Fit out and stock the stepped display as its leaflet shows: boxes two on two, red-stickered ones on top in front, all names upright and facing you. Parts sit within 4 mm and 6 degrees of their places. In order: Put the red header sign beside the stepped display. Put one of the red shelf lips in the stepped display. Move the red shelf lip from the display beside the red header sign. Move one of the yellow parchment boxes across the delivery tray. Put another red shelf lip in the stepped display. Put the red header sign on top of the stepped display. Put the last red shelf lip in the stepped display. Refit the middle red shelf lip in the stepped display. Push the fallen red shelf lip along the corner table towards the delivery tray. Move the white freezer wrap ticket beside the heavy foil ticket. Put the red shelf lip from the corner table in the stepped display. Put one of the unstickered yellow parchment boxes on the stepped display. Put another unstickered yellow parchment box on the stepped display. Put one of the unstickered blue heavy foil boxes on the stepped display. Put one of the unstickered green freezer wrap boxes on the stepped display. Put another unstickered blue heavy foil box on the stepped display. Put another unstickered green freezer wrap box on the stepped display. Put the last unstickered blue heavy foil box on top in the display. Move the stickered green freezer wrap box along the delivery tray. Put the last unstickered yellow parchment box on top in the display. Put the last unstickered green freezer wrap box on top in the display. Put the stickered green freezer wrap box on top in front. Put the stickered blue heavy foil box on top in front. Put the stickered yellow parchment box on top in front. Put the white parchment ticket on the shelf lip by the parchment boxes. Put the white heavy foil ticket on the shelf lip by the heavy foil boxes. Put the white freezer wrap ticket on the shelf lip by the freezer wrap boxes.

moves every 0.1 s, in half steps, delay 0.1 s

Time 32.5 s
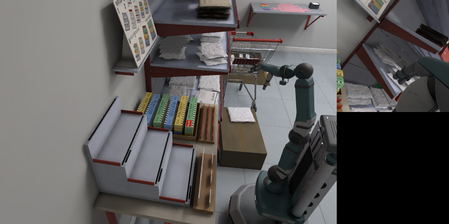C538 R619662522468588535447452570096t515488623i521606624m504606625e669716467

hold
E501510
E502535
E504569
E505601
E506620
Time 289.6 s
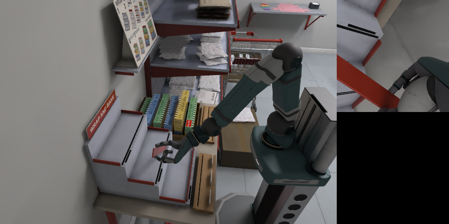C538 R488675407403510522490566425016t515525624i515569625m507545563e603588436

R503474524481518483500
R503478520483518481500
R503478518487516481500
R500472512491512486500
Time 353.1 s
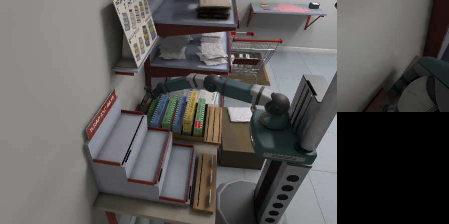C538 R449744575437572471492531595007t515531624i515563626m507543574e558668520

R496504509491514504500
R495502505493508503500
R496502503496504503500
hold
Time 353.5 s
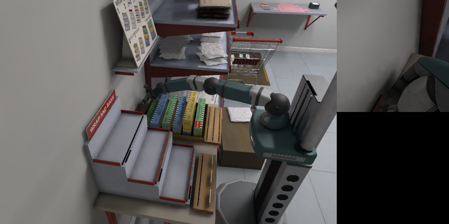C538 R448745577432568472499537593007t515531624i515562625m507543574e558672520

R500500500500500500500
R500500500
hold
hold
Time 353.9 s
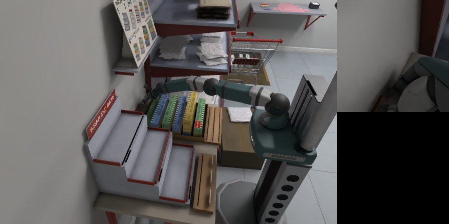C538 R448745577432568472499537593007t515531624i515562625m507543574e558673520

R498498498
R497498494
R497500493
R496500491502498500500
R496500491506492499500
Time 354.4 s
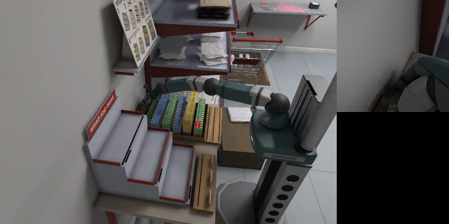C538 R448745576432568472498537593007t515531624i515563625m507543574e558672520

R497500493510488498500
R497500493514486499500i500499500
R497500493514484499500
R497498493514484499500
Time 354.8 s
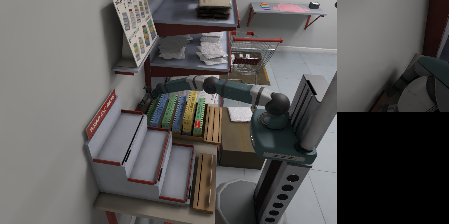C538 R448745575436571471490529595007t515531624i515563626m507543574e557669520

R497498493514484497500
R497498493514484497500i500499500
R497500493514484497500
R497500493514486497500i500499500
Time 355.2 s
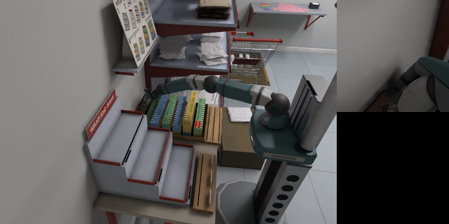C538 R448745574441575472480520596007t515531624i515562626m507543574e557668519

R497500493514486497500
R497500493513484495500i500499500
R497500493513484495500
R499500492514486497500
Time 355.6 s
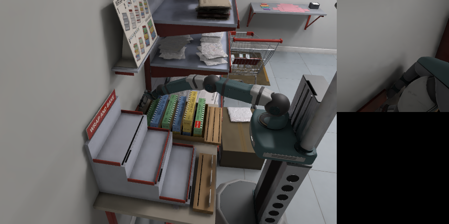C538 R448745573446580474470511595006t515531624i515561626m507543574e557667519

R499500492514486497500
R499500494513486495500
R499500494513486495500
R499500494513486493500i500501500
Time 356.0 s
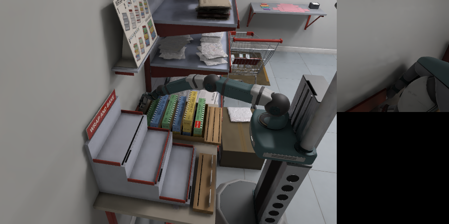C538 R448745572450584477461503592006t515531624i515561626m507543574e557665519

R497500494511486494500
R497500496507492497500
hold
hold
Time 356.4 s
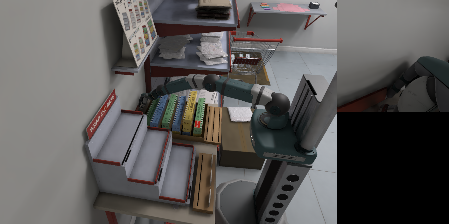C538 R448745572454586478456499590006t515531624i515561625m507543574e557665518

R504496499498502500500
R508492500494506503500
R512486500489514506500i500501500
R511478496483518509500
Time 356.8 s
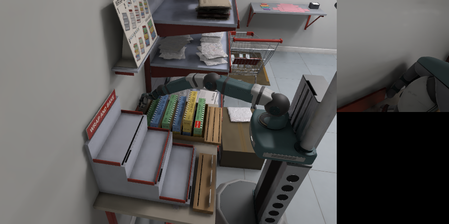C538 R449744572451584477460501592007t515531624i515562625m507543574e557661519

R510468486480522512500i500501500
R505466473476522513500
R497472450478518512500
R489484431480512512500
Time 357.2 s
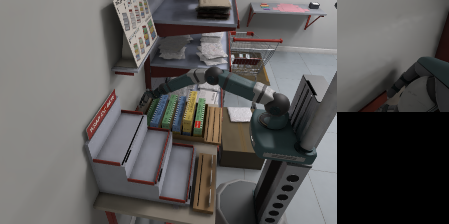C538 R450737566440575473473513595007t515531624i516562625m507543574e558651516

R484490415482508512500
R483494410482506512500
R481498408484504511500
R481504410487500508500
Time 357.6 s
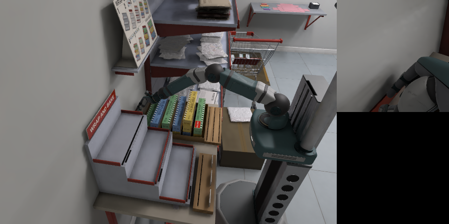C538 R446735548432566467476523594007t515531624i516562625m507543574e556645509

R479506422491498508500
R478510439495496505500
R481510465496498503500
R486508488
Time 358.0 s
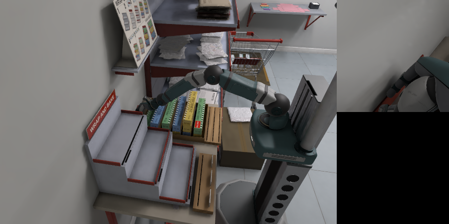C538 R442737535431562463474526593007t515531624i516563625m507543574e554646504

R489506498
R494506499
R496506499
R496508499
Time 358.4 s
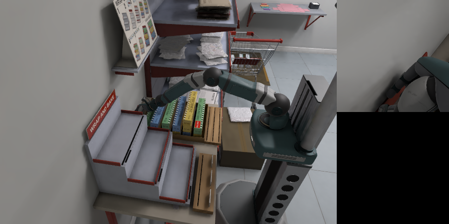C538 R441738535430561463474527593006t515531624i516561625m507543574e553648504

R496508499i499503501
R496506499500500498500
R496504501499500494500i499504501
R496500501496500489500i499505501
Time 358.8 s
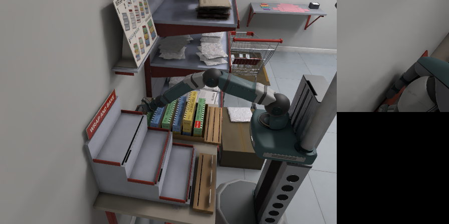C538 R441739535432562462474528593005t515531624i516560625m507543574e553649504

R496500501495500485500
R496500501493500485500i499506502
R494500501493502485500i499506502
R494500501493502485500
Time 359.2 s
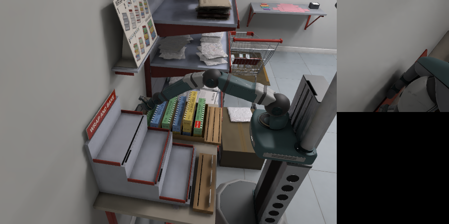C538 R440739535438567460478534591006t515531624i516560625m507543574e553650504

R494500501493502485500i499507501
R494502501493502487500
R494502501493502487500i499508501
R496500501491504485500
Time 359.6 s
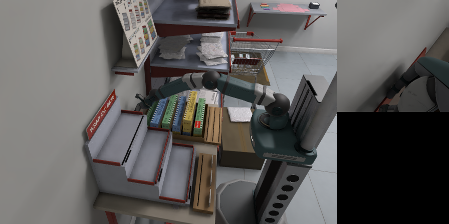C538 R440738535444571457483541590006t515531624i516560625m507543574e552654504

R494500501491504485500i499508502
R494502503491504485500
R494502503492504487500i499508502
R496502503492506487500
